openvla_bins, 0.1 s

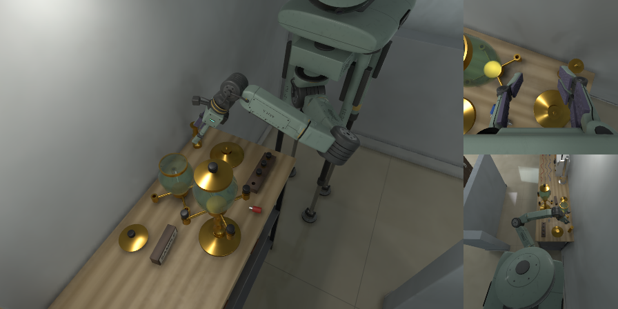R -119 -80 1065, -52 50 69, 14 -75 64, 66. Base. Camera 922, -1 -65 -76

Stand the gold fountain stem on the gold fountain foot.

123 113 136 129 139 142 139 128 128 128
